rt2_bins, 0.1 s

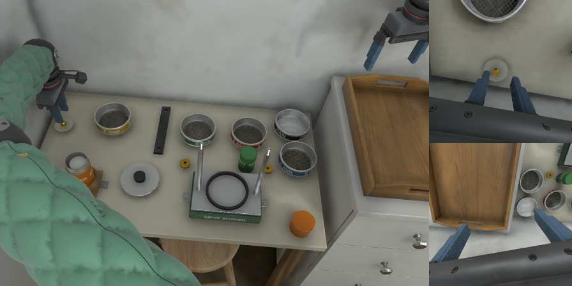R 696 -251 1148, 0 0 -100, 0 100 0, 110. L 976 539 853, -1 0 -100, -94 35 0, 36. Base. Camera 166 368 1709, 56 -22 -80, -28 -96 7

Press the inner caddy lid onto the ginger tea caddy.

0 128 128 128 128 128 128 0 129 128 123 128 128 128 172 128 128 128
